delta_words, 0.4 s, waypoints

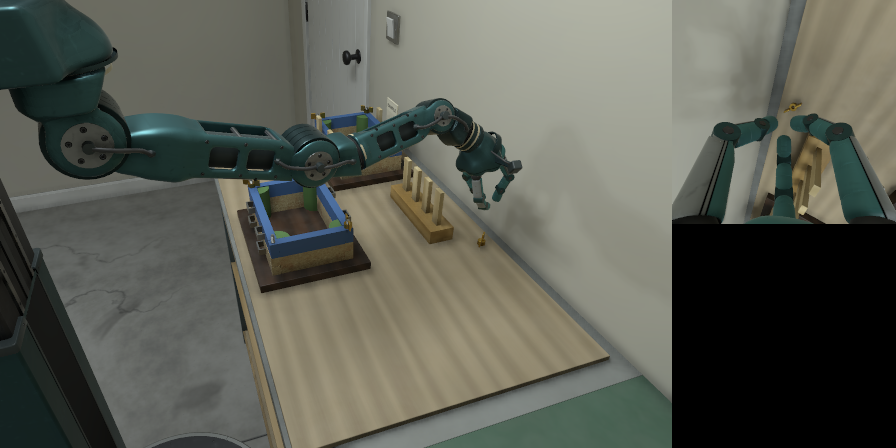R 318 560 916, 31 95 10, -95 32 -3, 18, tips 0 -17 153, 15 9 152, -15 9 152. Base. Camera 709, -1 56 83, 100 2 0

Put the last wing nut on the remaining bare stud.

R down 91 tipaway 0 close 1t500500500i499500500m500500500 B500500500
